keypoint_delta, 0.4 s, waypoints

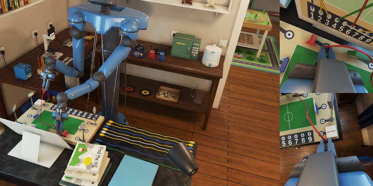R -640 1161 1744, -15 85 -51, -96 0 28, 12. L -450 1251 1381, -4 85 -52, -100 0 8, 12. Base. Camera 1306, 4 55 84, 100 -8 0

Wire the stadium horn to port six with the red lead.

R500500500489500504512500497 L500499501490499500510499499 B500500500
